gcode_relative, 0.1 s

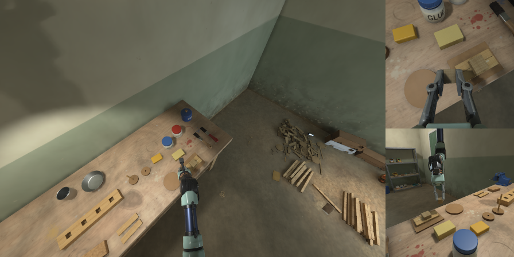R 500 35 106, 57 13 -81, 22 -97 0, 22. Base. Camera 270 -6 925, 54 -5 -84, -9 -100 0

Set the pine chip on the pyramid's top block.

G91 G1 X0.0 Y0.0 Z0.0 A0.0 B0.0 C0.0 S0.3
M100 (base) 1.9 -3.4 0.3
